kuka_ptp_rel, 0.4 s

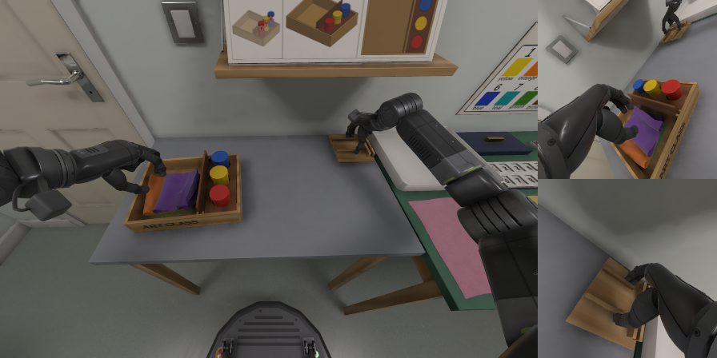R joints 74 40 -53 69 52 -66 21, 690 -314 35, 0 0 -100, 100 2 0, 69, tips 15 6 124, 23 90 125, 6 90 125, -10 42 56, -22 42 51. L joints 52 92 -34 137 80 -46 23, 415 263 162, 23 -12 -97, -84 47 -26, 32, tips 15 -23 125, 24 -70 125, 6 -71 125, -10 -40 66, -21 -40 59. Torso joints 189. Base. Head 0 42. Camera 153 0 486, 63 0 -78, 0 -100 0

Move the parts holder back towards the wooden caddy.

R: PTP_REL {A1 0.17, A2 0.08, A3 0.10, A4 0.40, A5 -0.01, A6 -0.45, A7 0.19}
R: GRIP(53.8)
